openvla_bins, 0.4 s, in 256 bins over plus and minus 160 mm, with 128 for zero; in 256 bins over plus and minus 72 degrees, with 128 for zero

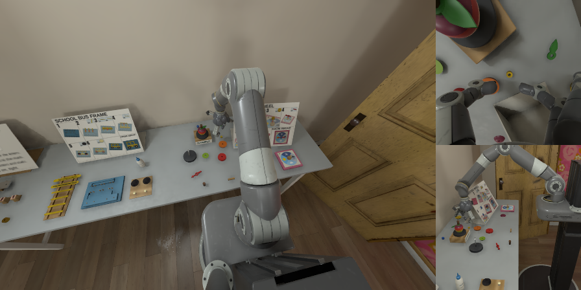R 20 -99 1037, 2 58 81, 48 -72 50, 40, tips 0 -33 158, 30 125 157, 0 30 160, -30 122 159. Base. Camera 1707, 0 -58 -81

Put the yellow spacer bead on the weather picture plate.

132 144 150 128 133 138 68 128 128 128 128 128 128 128 128 128 128 128 128 128 128 128
